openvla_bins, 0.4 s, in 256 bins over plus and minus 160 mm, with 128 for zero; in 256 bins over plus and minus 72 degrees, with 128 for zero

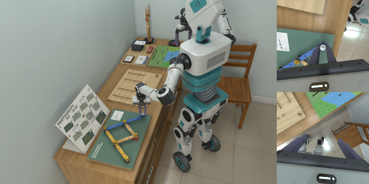R 387 -432 1985, 8 75 66, 84 -40 36, 128. L 35 164 1738, 8 75 66, 100 -3 -8, 23. Base. Camera 1344, -8 -75 -66

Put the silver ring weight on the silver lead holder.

128 128 128 128 128 128 255 128 128 128 128 128 128 79 128 128 128
